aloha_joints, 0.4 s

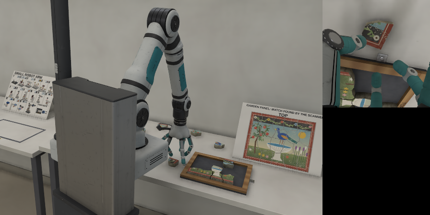R joints -4 27 131 -1 23 31, 446 24 71, 0 -1 -100, 90 -45 1, 56, tips 0 -36 147, 113 -37 129, 21 29 147, -21 30 147, -112 -36 130. Torso joints 715. Base. Camera -648 -639 746, 77 55 -33, 59 -80 5
[-0.064, 0.463, 2.281, -0.019, 0.394, 0.543, 0.36, 0.000, -0.036, 0.147, 0.113, -0.037, 0.129, 0.021, 0.029, 0.147, -0.021, 0.030, 0.147, -0.112, -0.036, 0.130, 0.715, 0.000, 0.000, 0.000]

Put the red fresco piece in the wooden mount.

[-0.109, 0.450, 2.309, -0.017, 0.384, 0.853, 0.36, 0.000, -0.036, 0.147, 0.112, -0.037, 0.129, 0.022, 0.029, 0.147, -0.022, 0.030, 0.147, -0.113, -0.037, 0.129, 0.715, 0.000, 0.000, 0.001]
